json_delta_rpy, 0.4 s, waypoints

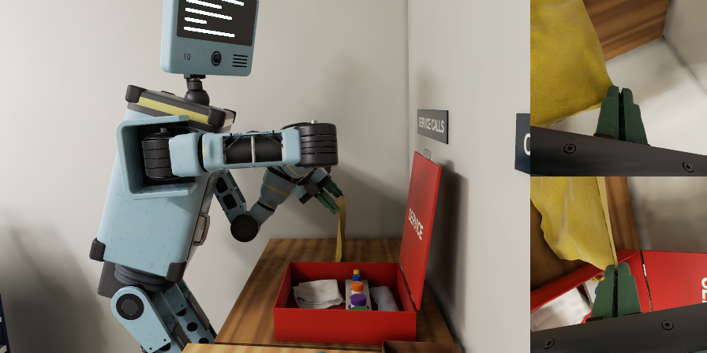R 455 17 988, 64 -5 -77, 75 -14 64, 2. L 496 227 991, 68 7 -73, 45 74 49, 3. Base. Camera 285 -1179 1285, -2 99 -16, 100 1 -6

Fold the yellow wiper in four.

{"right": {"position": {"x": 36.4, "y": -6.2, "z": -33.7}, "rotation": {"roll": 0.0, "pitch": 0.0, "yaw": 0.1}, "grip": 0.01}, "left": {"position": {"x": 36.0, "y": -5.9, "z": -33.7}, "rotation": {"roll": 0.0, "pitch": -0.1, "yaw": 0.1}, "grip": 0.05}, "base": {"forward": 0.0, "left": -0.1, "turn_left": 0.0}}
